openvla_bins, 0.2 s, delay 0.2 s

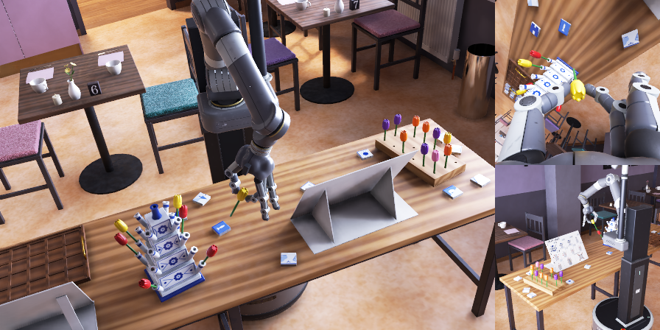R -12 83 1514, -27 72 64, 83 51 -23, 22, tips 0 -24 176, 30 104 173, 0 21 178, -30 99 175. Base. Camera 1296, -10 -79 -60

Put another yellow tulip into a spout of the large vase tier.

101 151 118 127 127 130 13 128 128 128 128 128 128 128 128 128 128 128 128 128 128 128
